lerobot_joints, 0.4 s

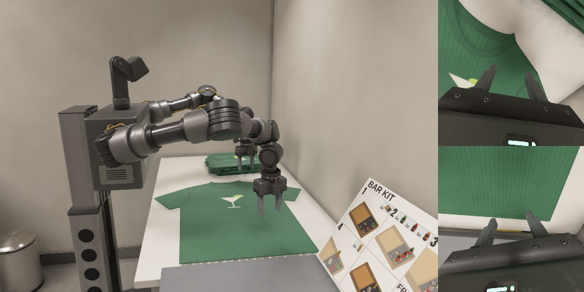R joints 110 26 -124 88 -66 19 -138, 583 -258 944, 0 0 -100, 95 32 0, 62. L joints 105 28 -126 80 -64 18 70, 604 309 902, 0 0 -100, 95 32 0, 62. Torso joints 712. Base. Camera 314 -1234 1470, 9 96 -27, 100 -10 -2
{"right_j1.pos": 110.4, "right_j2.pos": 25.8, "right_j3.pos": -123.6, "right_j4.pos": 88.1, "right_j5.pos": -66.2, "right_j6.pos": 19.3, "right_j7.pos": -137.9, "right_grip.pos": 56, "left_j1.pos": 105.4, "left_j2.pos": 28.3, "left_j3.pos": -126.3, "left_j4.pos": 79.8, "left_j5.pos": -64.1, "left_j6.pos": 18.3, "left_j7.pos": 70.3, "left_grip.pos": 56, "t1.pos": 712.2, "forward.pos": 0.0, "left.pos": 0.0, "turn_left.pos": 0.0}

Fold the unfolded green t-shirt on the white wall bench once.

{"right_j1.pos": 102.7, "right_j2.pos": 24.8, "right_j3.pos": -126.1, "right_j4.pos": 74.1, "right_j5.pos": -63.2, "right_j6.pos": 19.4, "right_j7.pos": -136.2, "right_grip.pos": 56, "left_j1.pos": 100.6, "left_j2.pos": 26.6, "left_j3.pos": -124.7, "left_j4.pos": 72.1, "left_j5.pos": -63.8, "left_j6.pos": 18.0, "left_j7.pos": 54.5, "left_grip.pos": 56, "t1.pos": 711.8, "forward.pos": 0.0, "left.pos": 0.0, "turn_left.pos": 0.0}
